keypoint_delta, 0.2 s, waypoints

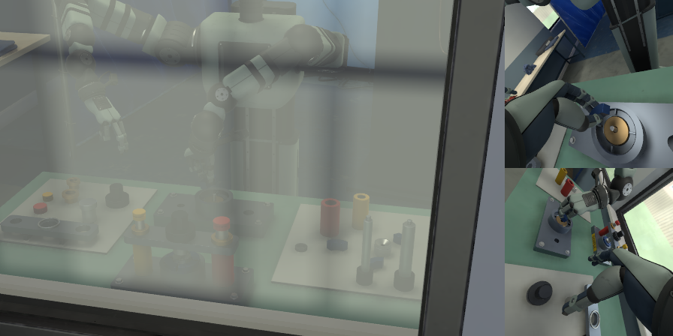R -342 671 1616, 0 100 0, 65 0 -76, 81, tips 13 -11 103, 20 89 104, 5 90 105, -8 34 55. L -116 745 1580, 14 99 9, 51 1 -86, 10, tips 13 -24 104, 20 -47 106, 5 -47 105, -8 -35 47. Base. Camera 844, 0 42 91, 100 1 0

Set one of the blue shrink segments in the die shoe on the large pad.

R500500500t500500500i500500500r500500500 L500502500494500508504500491t501486495i498507497m499507497r500500501 B500500500
